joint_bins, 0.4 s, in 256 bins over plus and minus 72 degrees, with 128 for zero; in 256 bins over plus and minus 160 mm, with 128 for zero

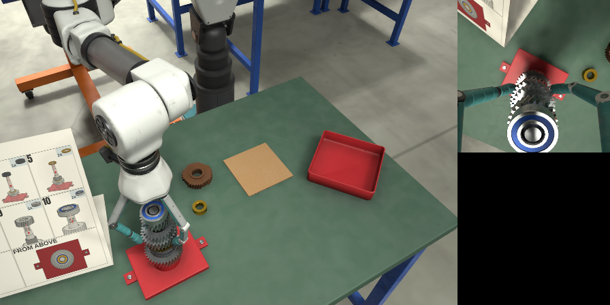R joints 107 45 -94 62 94 -95 -73, 724 -455 120, 0 0 -100, 1 100 0, 61, tips 0 -38 199, 31 18 199, -31 19 199. Torso joints 246. Base. Camera 1122 -508 765, -59 30 -75, 46 89 -1

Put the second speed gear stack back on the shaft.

127 128 128 129 128 130 128 68 128 128 128 128 128 128 128 127 128 129 128 128 128
